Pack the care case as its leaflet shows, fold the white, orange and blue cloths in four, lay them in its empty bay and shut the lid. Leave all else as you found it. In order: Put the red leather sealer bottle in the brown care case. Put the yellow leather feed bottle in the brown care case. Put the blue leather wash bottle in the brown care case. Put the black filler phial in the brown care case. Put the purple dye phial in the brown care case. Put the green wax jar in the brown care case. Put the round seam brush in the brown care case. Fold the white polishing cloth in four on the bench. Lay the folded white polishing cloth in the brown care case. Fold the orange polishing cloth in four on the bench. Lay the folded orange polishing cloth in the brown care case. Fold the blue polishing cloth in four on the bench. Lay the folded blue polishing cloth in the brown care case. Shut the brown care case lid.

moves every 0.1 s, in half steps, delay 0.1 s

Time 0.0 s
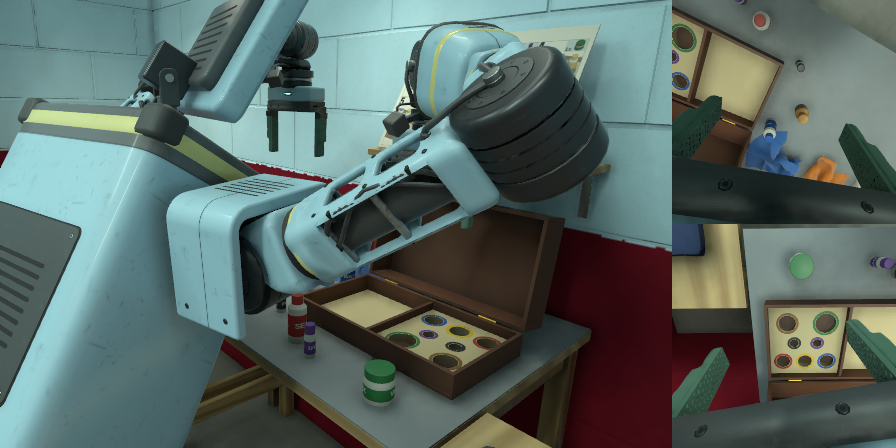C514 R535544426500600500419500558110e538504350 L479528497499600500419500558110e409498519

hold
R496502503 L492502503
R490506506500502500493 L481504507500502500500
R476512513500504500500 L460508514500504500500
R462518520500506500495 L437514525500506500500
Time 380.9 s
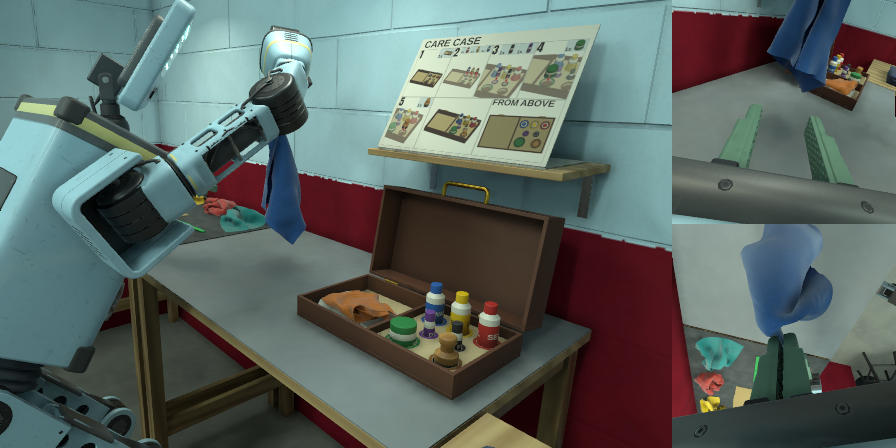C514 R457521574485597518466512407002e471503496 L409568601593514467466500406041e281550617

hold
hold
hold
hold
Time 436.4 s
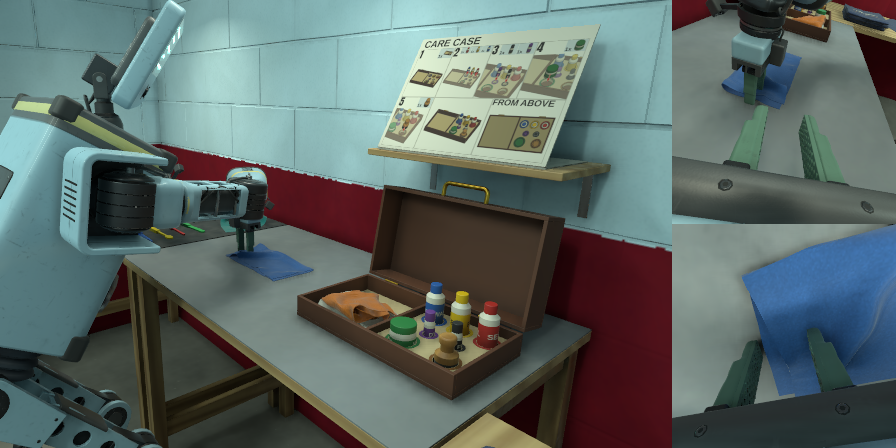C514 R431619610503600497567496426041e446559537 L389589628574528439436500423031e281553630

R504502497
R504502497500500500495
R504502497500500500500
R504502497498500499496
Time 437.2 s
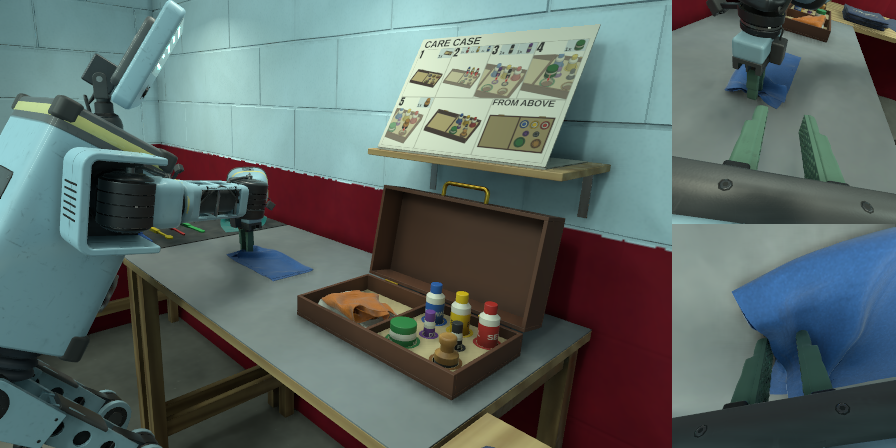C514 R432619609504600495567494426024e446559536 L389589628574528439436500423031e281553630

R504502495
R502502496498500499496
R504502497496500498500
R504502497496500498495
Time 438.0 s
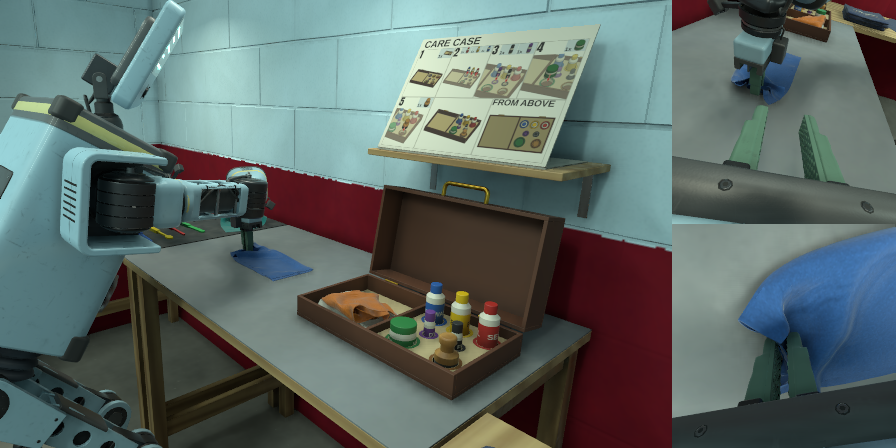C514 R434619608508599491567488426008e446559537 L389589628574528439436500423031e281553630

R504504497
R504506497498500499497
R504506497
hold
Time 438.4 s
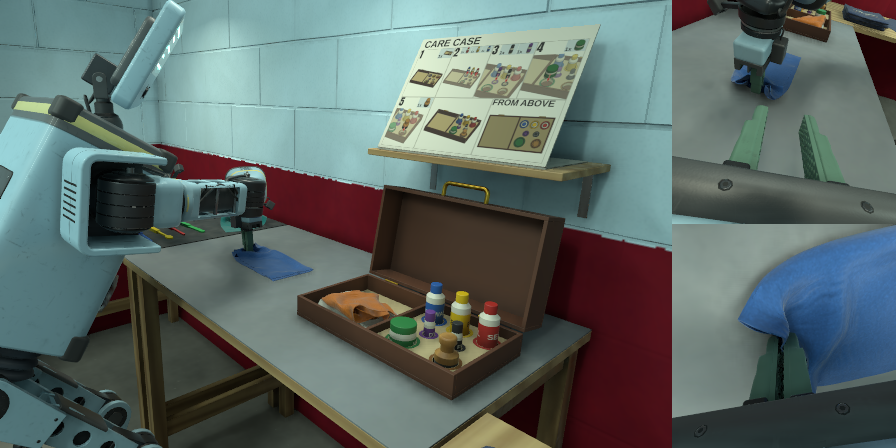C514 R434619607509599490567486427003e445558537 L389589628574528439436500423031e281553630

hold
hold
R501498498
R501490498
R504474497
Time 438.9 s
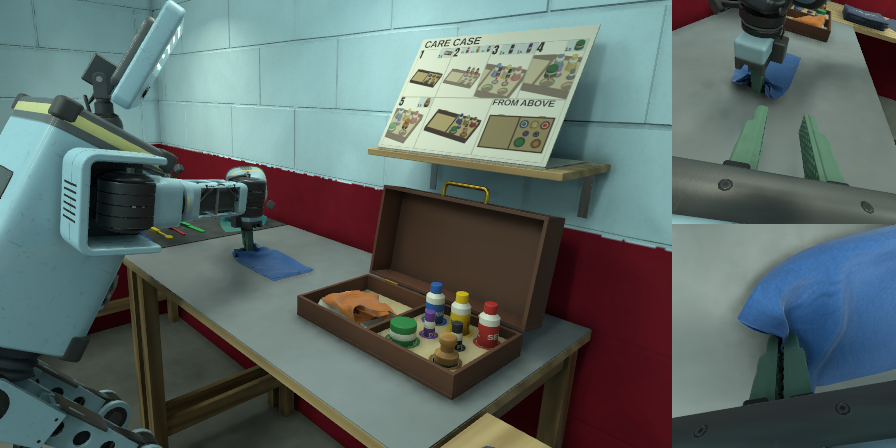C514 R434618607509599490567486427003e446558537 L389589628574528439436500423031e281553630

R507460494
R510454489502500501500
R511454485503500504500
R515456483506500505500
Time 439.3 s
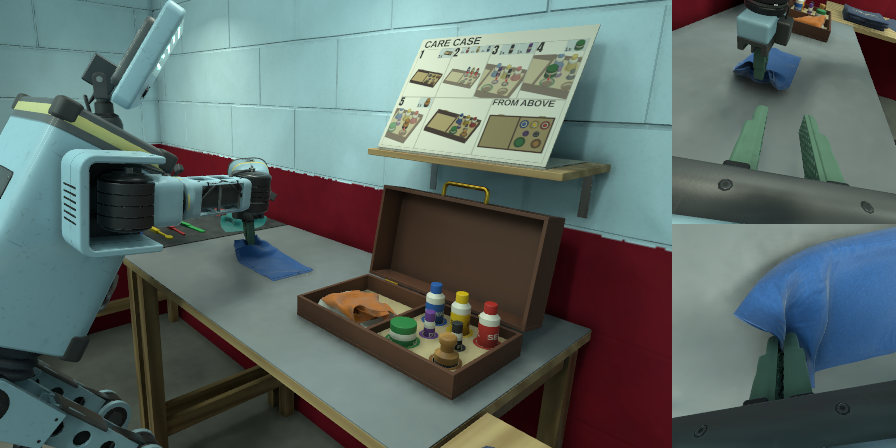C514 R436609605508599491567488427003e451554535 L389589628574528439436500423031e281553630

R517462479506500505500
R520466476507500508500
R521470475508500511500
R525476472511500510500
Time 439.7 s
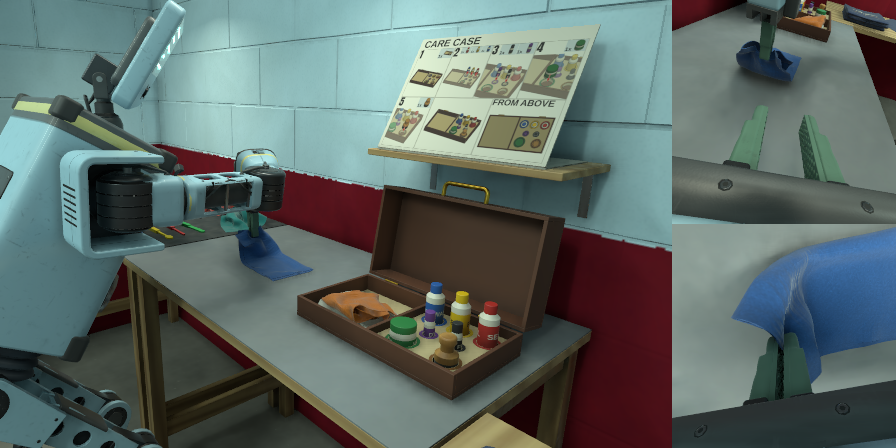C514 R440601600503600497567496426003e461551527 L389589628574528439436500423031e281553630

R526480468511500510500
R526486468512500512500
R526490468512500512500
R527494466512500512500
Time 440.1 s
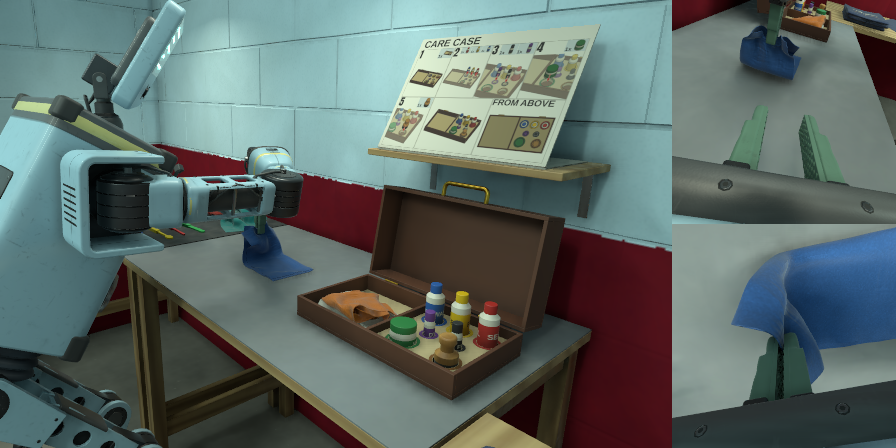C514 R446598593495600506567508426003e471553516 L389589628574528439436500423031e281553630

R527496466515500511500
R526502468515500511500
R525506470512500512500
R525510472512500512500
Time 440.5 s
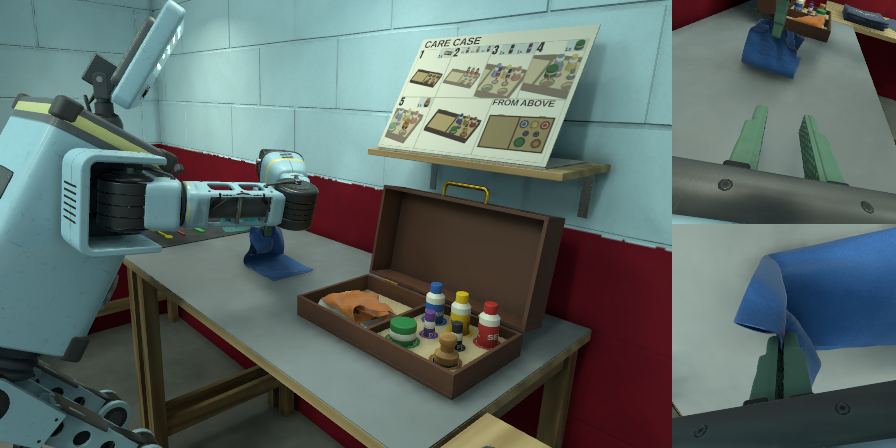C514 R452598586486598515566521428003e479557504 L389589628574528439436500423031e281553630

R522514473512500512500
R522516473514500513500
R524516474515500511500
R524518474515500511500
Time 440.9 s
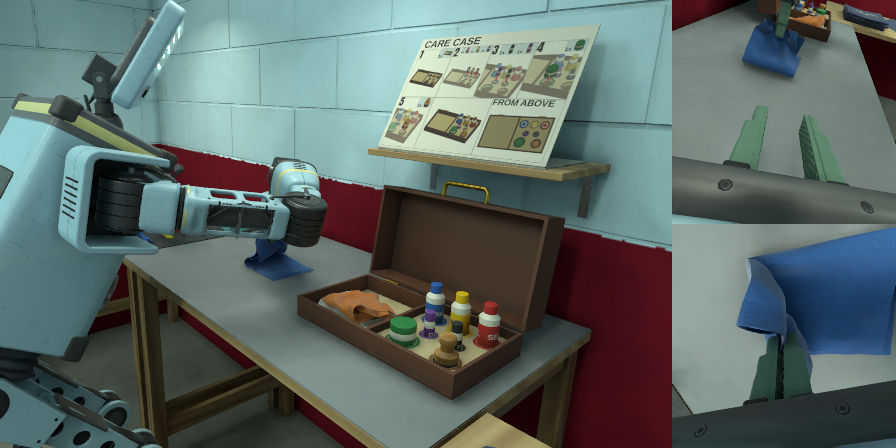C514 R457601580478594525564533431003e483562492 L389589628574528439436500423031e281553630

R520518476512500512500
R517520477512500512500
R517522479515500511500
R516524481515500511500
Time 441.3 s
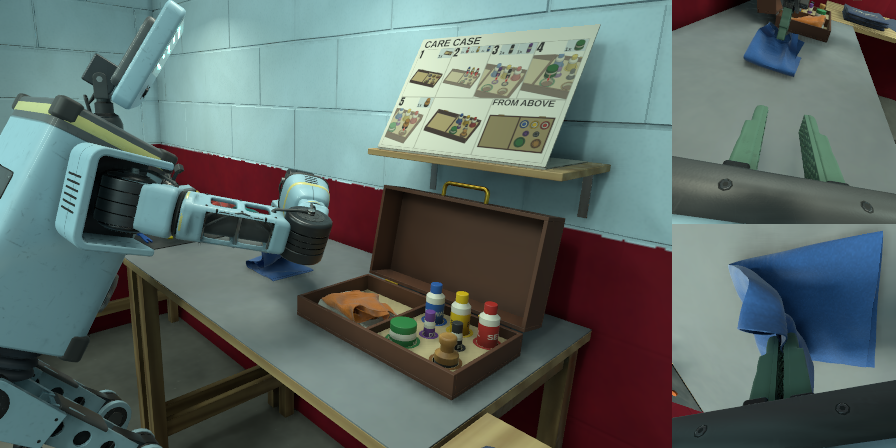C514 R461605576470589534560545434003e485568481 L389589628574528439436500423031e281553630

R517522484512500512500
R514522485512500512500
R511522485514500513500
R510522489515500511500
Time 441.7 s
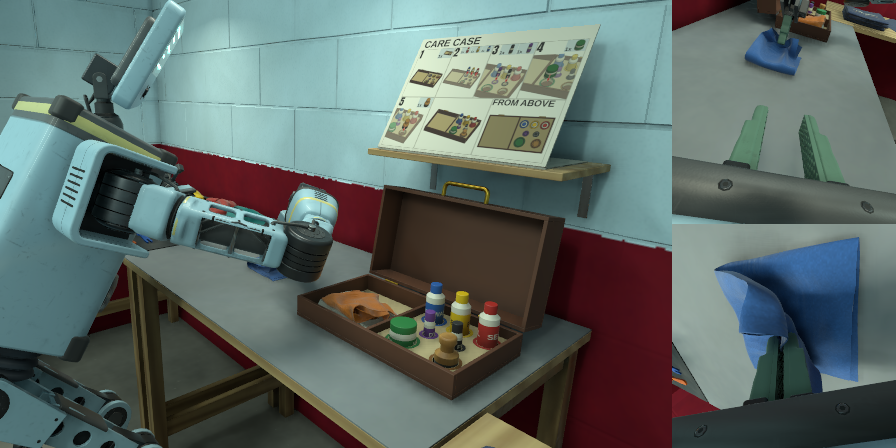C514 R464610572461582542556557439003e485573472 L389589628574528439436500423031e281553630

R508520493513500510500
R506514496509502509500
R504510495505502504500
R502504496502500501500
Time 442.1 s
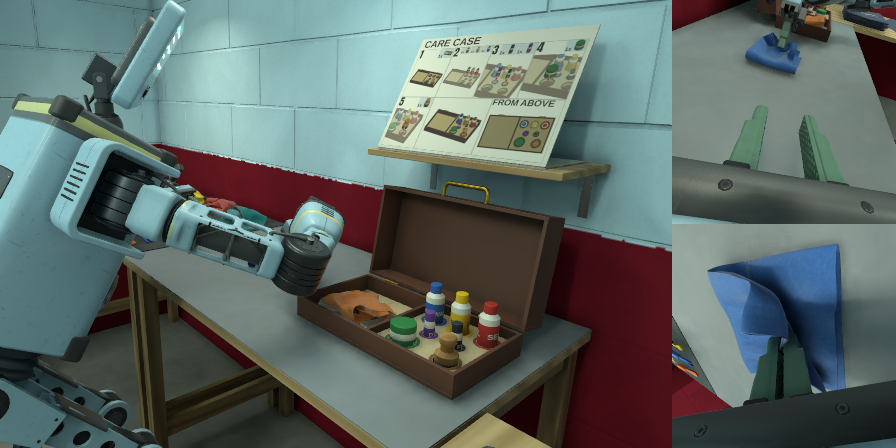C514 R465614571457577547551564443003e484577468 L389589628574528439436500423031e281553630

hold
hold
hold
R499500502500500500517
hold
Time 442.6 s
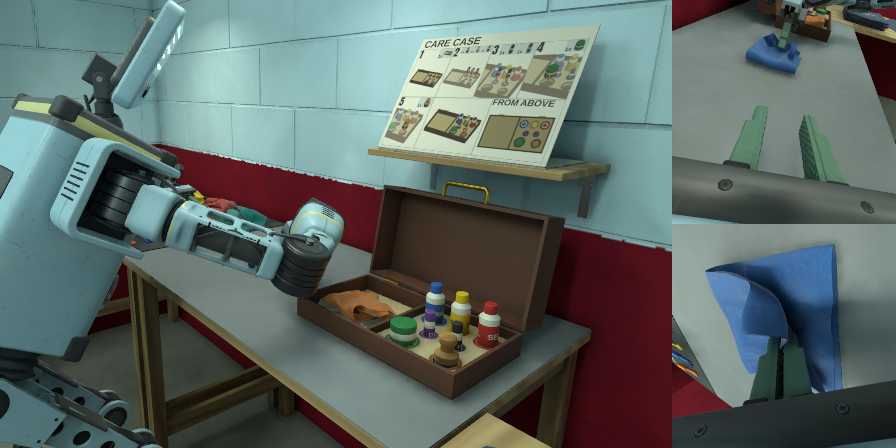C514 R465614571457577547552564443004e484577468 L389589628574528439436500423031e281553630

hold
hold
hold
hold
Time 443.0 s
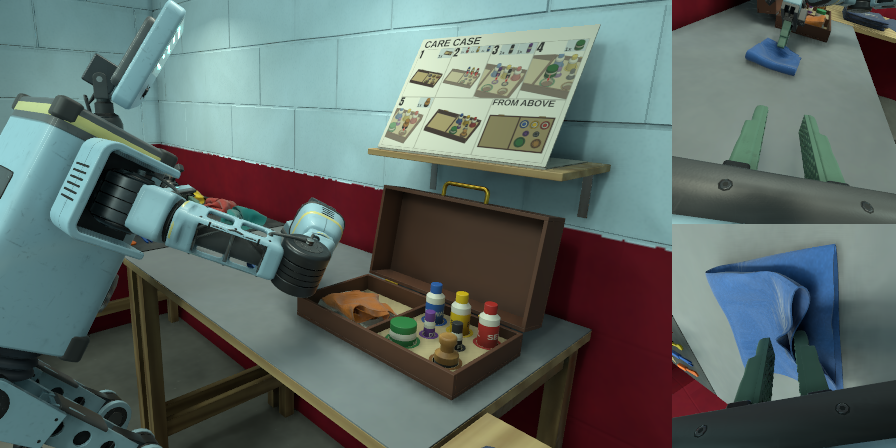C514 R465614571457577547552564443020e484577468 L389589628574528439436500423031e281553630

R504500497
R506500492502500501500
R511500485
R516500481503500504500
R521500479503500504500
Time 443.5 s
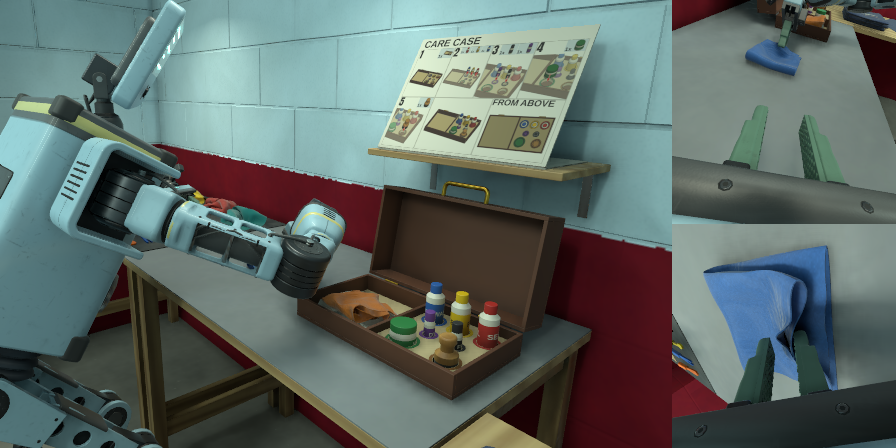C514 R467614569456576548551565444020e484577465 L389589628574528439436500423031e281553630

R522500477503500504500
R520496476
R519494478
R518492480
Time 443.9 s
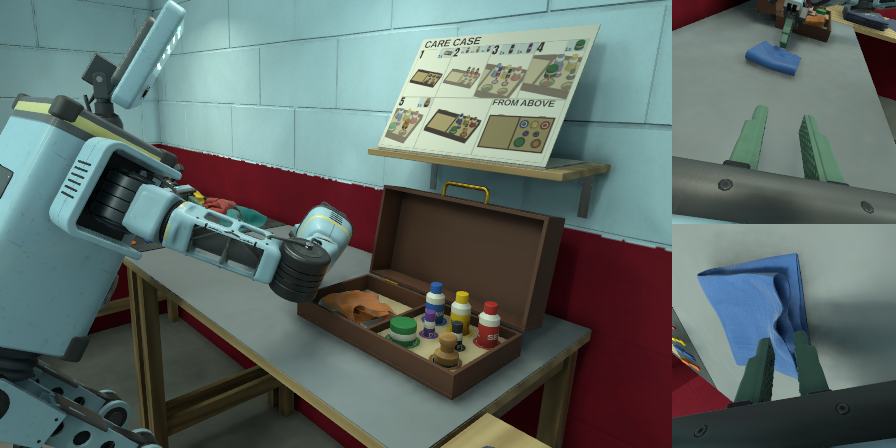C514 R472613564455574549550567445020e484576460 L389589628574528439436500423031e281553630

R518494480
R514494485
R507496490
R504498495
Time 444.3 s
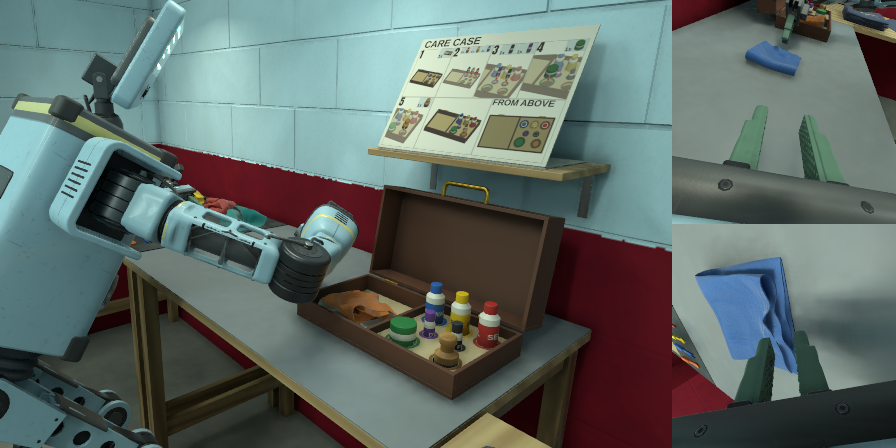C514 R475612560455574549550567445020e484575457 L389589628574528439436500423031e281553630

R501500498
hold
hold
R499496502499500497500
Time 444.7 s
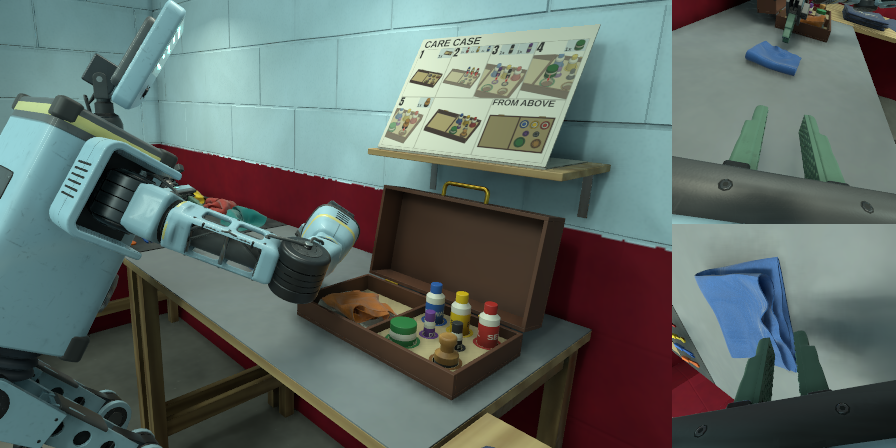C514 R475612560455574549550567445020e484575457 L389589628574528439436500423031e281553630

R499490502495500496503
R498482504491500491500
R496474503485500489505
R496472505483500485500
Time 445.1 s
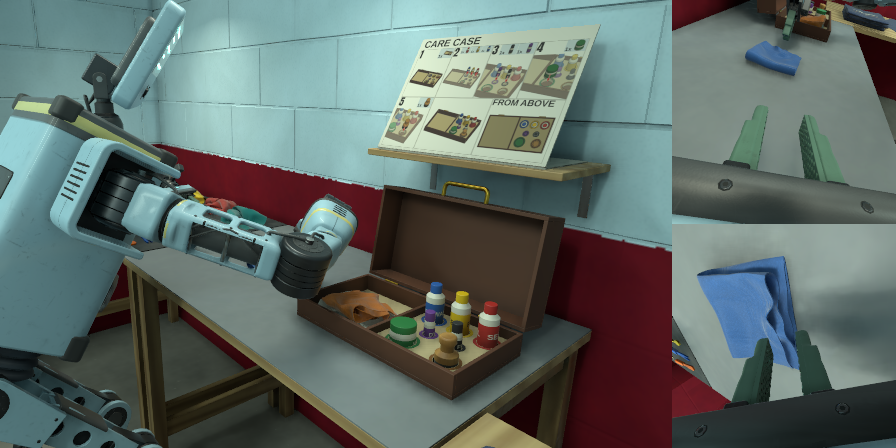C514 R475608560459580545554560441026e486572460 L389589628574528439436500423031e281553630

R493472506483500485500
R488478512483500485500
R484484519483500485506
R479490525483500485500
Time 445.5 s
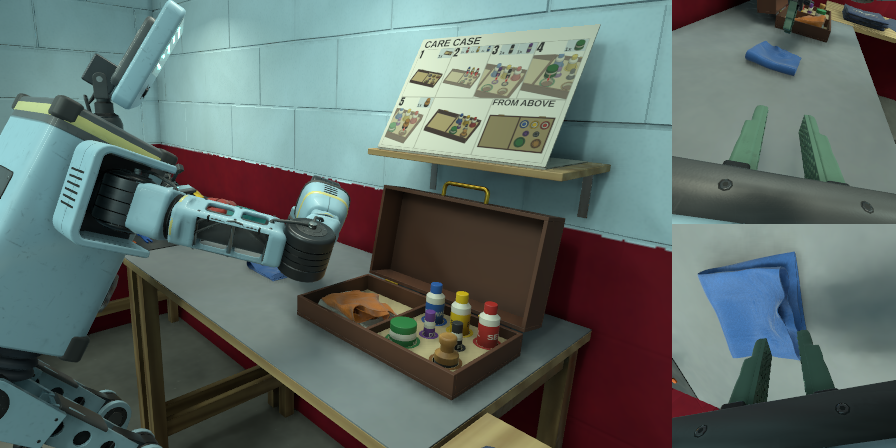C514 R473603563469589534560546434032e487567468 L389589628574528439436500423031e281553630

R475494528483500485503
R475494528483500485500
R475494530485500486503
R475494530485500486500
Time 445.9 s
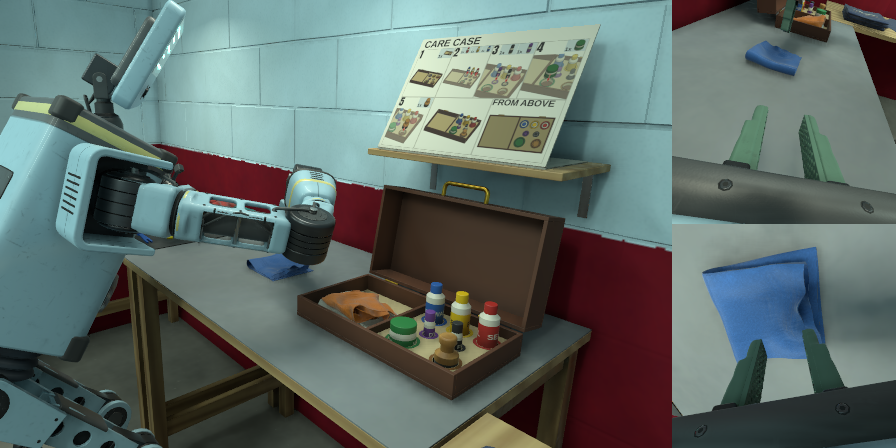C514 R467602569480595522564530429038e486563481 L389589628574528439436500423031e281553630

R475494530483500485503
R475496530483500485500
R474498532483500485500e482472567
R475502534485500486500
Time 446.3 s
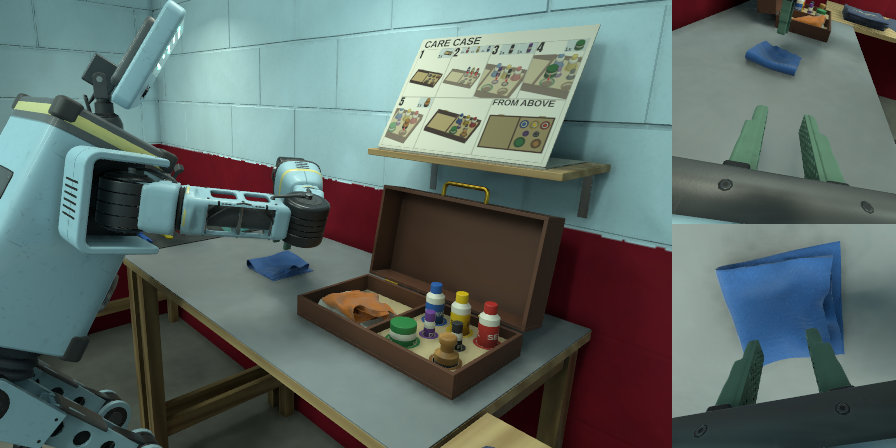C514 R462601575491599510566514427041e483558495 L389589628574528439436500423031e281553630

R476510537485502486504
R474520541485504486500
R476526542485504489500
R478536536489504490500
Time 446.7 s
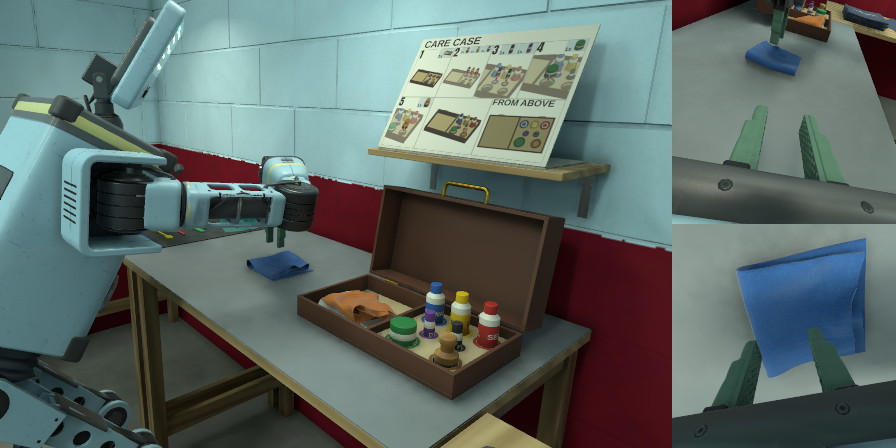C514 R456604584500600499566499424045e475556510 L389589628574528439436500423031e281553630

R484542528491504491500
R492550516
R496552509
R499542502
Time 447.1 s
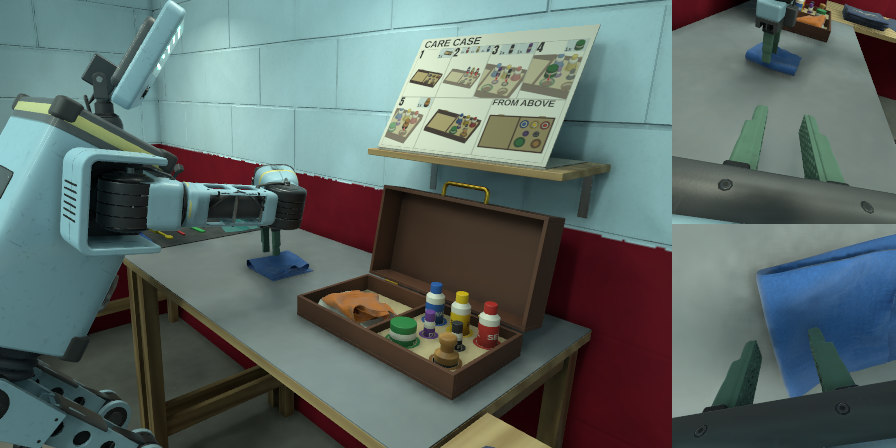C514 R454614588504600494564493424045e470560516 L389589628574528439436500423031e281553630

R500528500
R500512500
hold
hold
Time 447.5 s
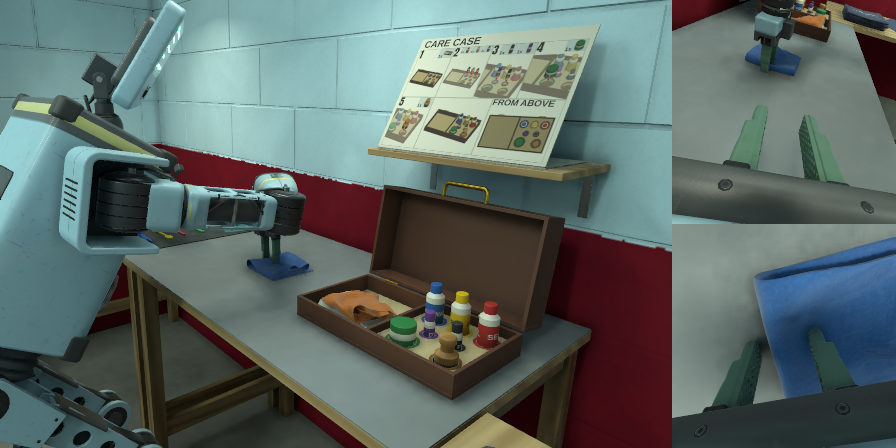C514 R454618588504600495564493424045e470562516 L389589628574528439436500423031e281553630

hold
R504500497500500500495
R504500495500500500491
R504500495500500500491
R503500495500500500494
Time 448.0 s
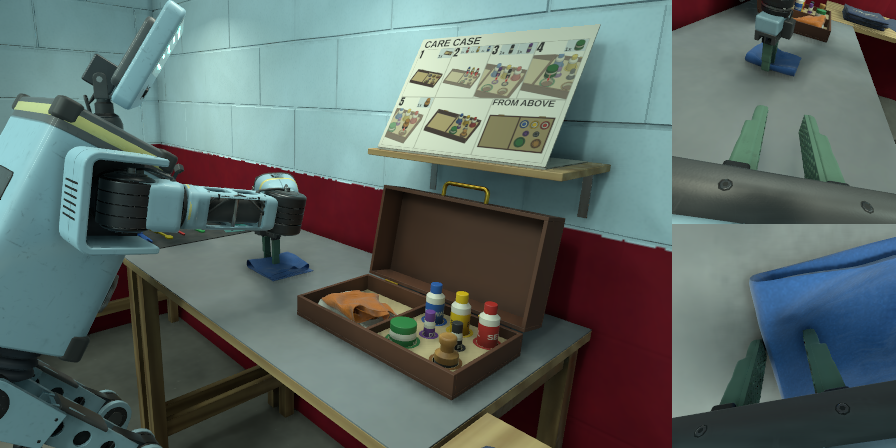C514 R454618587504600495564493424035e471562515 L389589628574528439436500423031e281553630

R503500495
R504500495500500500494
R504500497
R504500495500500500495
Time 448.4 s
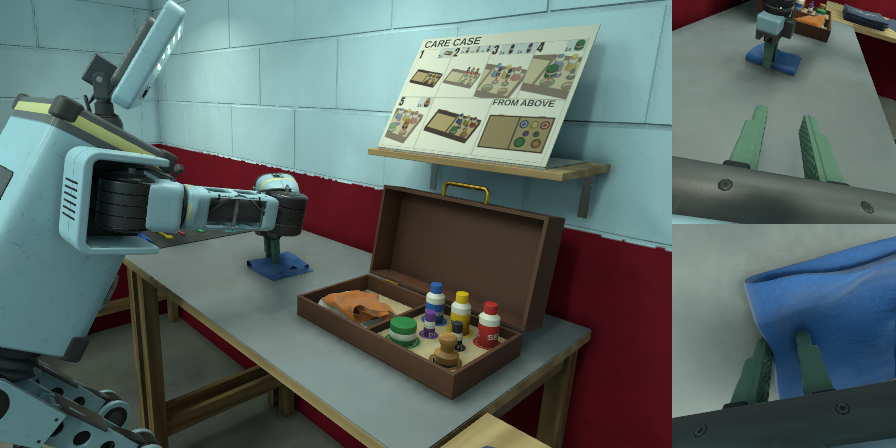C514 R455618587504600495564493424024e471562514 L389589628574528439436500423031e281553630

R504498495
R504500495500500500495
R504500495
R504500495500500500495
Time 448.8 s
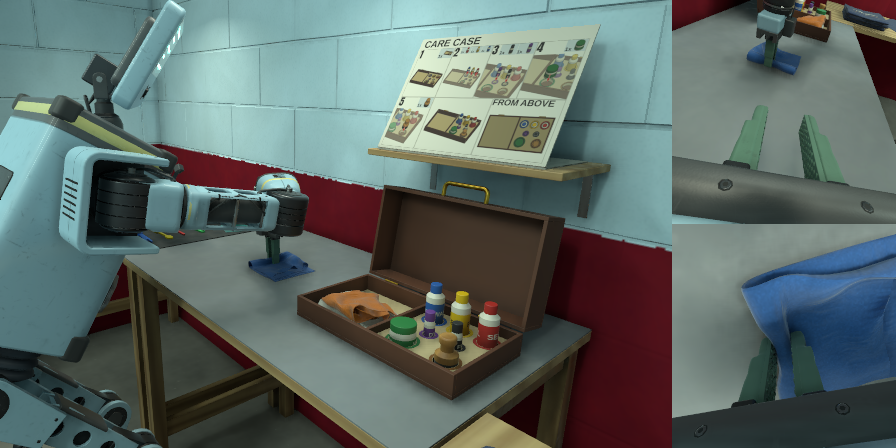C514 R456618586504600495564493424015e472562513 L389589628574528439436500423031e281553630

R504500495
R503500495500500500494
R503500495
R504500497
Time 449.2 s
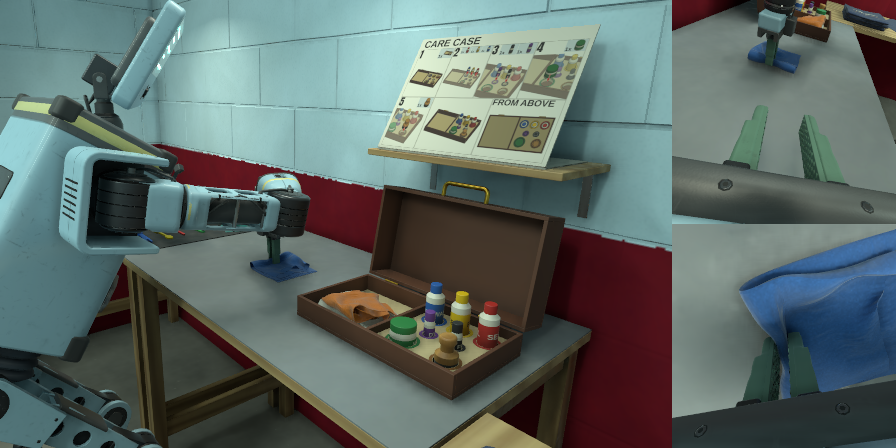C514 R457618584504600495564493424010e473562512 L389589628574528439436500423031e281553630

R503500499
hold
R501500498500500500492
hold
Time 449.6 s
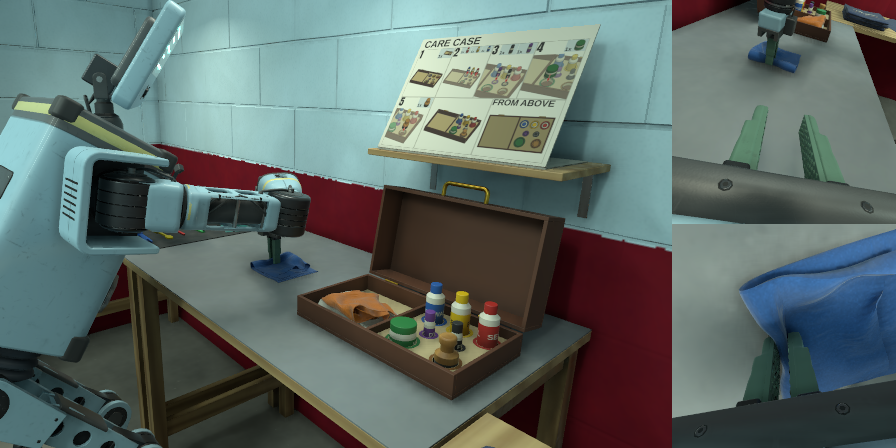C514 R457617584504600495564493423004e473562512 L389589628574528439436500423031e281553630

hold
hold
R501492498
R502478496501500503500
R504458491505500504500
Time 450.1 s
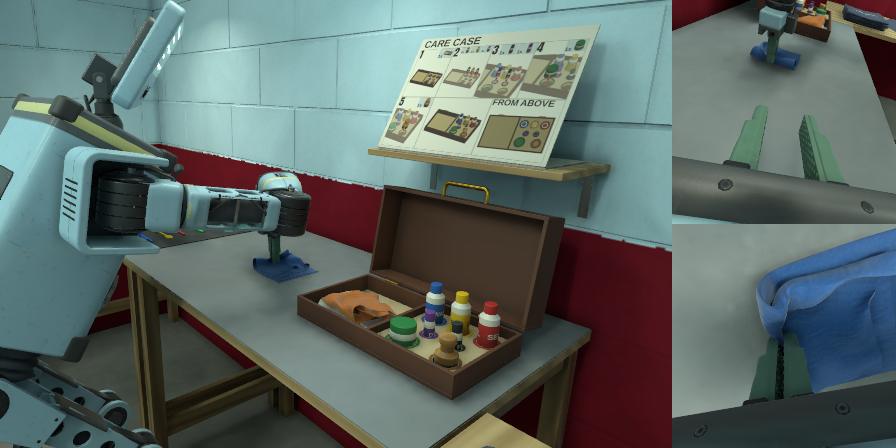C514 R457615584504600495564494423003e474561511 L389589628574528439436500423031e281553630

R507440486506498505500
R509430480506494505500
R511430477505488503500
R516432470504482500500
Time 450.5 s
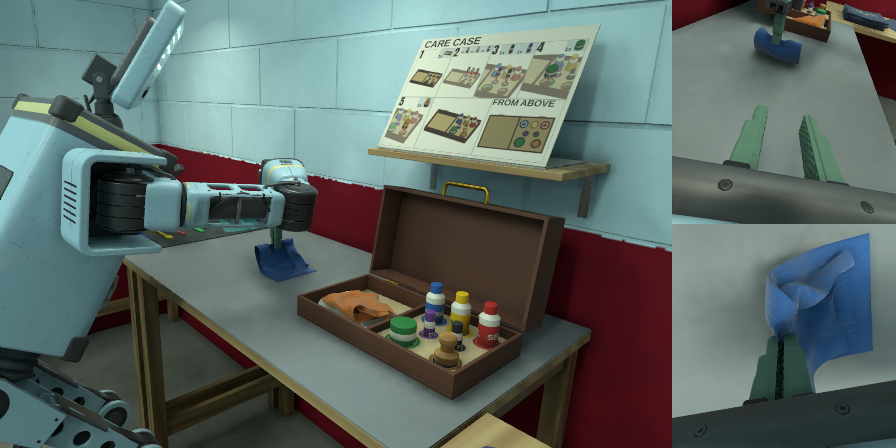C514 R459601580501600500568499426003e478555505 L389589628574528439436500423031e281553630

R516434466503480499500
R517434464502478496500
R517436464502478496500e516454466
R518442462502478496500e516448461
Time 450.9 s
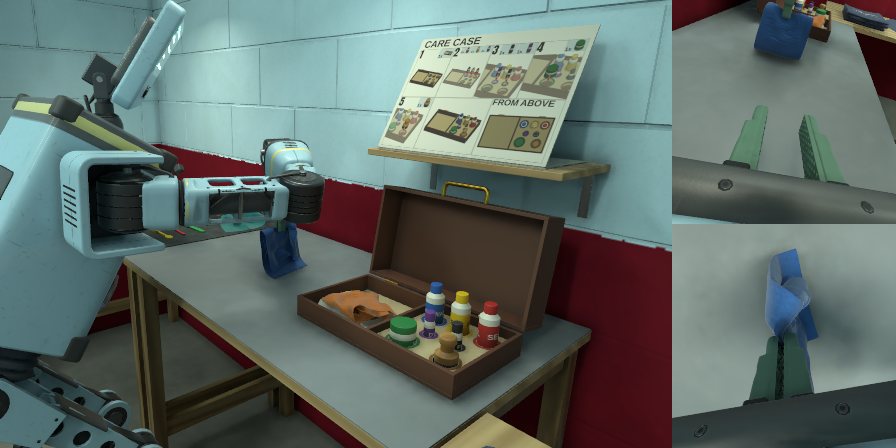C514 R463587572503600502578499438003e482547498 L389589628574528439436500423031e281553630

R521450461502476496500e514460460
R522460459501476494500e513476460
R526468459502476492500e513484455
R529478458502474492500e513492455
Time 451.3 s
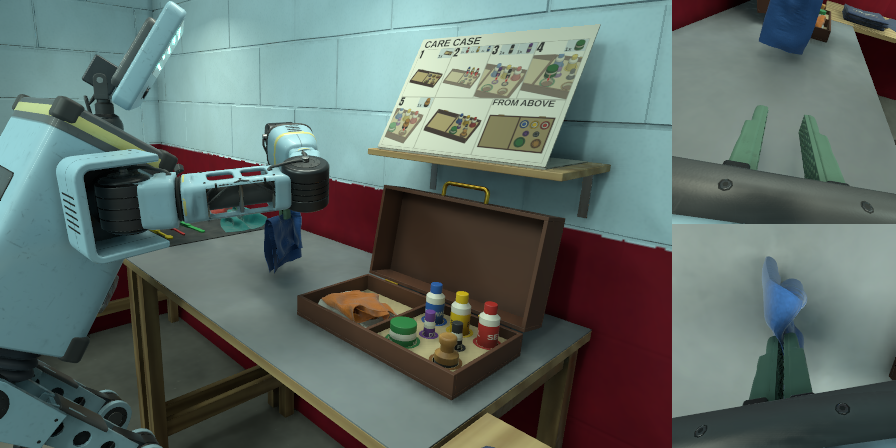C514 R468578564507600505588496453003e486540489 L389589628574528439436500423031e281553630

R531486457502474492500e512496452
R531488457502474492500e510494452
R531486457502474490500
R530490456501476489500
